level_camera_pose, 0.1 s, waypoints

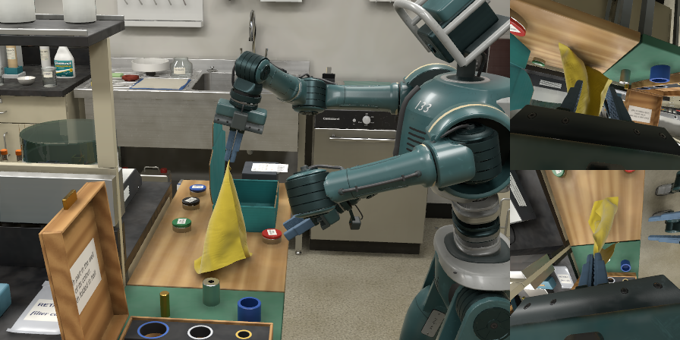R -53 463 1435, -24 97 1, 97 24 -3, 1. L 85 639 1420, -82 57 1, -1 0 -100, 45. Base. Camera 760, 0 33 94, 100 -1 0
R487616609476597501597524497001 L521660605418557501499500400045 B500500500

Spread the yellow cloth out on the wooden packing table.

R487616609475597501597525497000 L521660605419559501499500400045
